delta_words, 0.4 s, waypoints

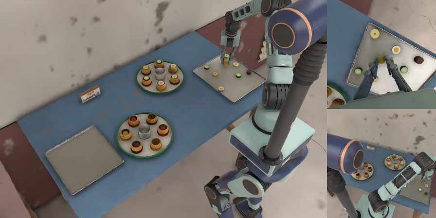R 341 1168 1405, 0 100 0, 99 0 -17, 27. Base. Camera 1217, -1 75 67, 100 1 0

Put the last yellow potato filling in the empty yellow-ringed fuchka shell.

R up 18 tipaway 0 close 1 B500500500
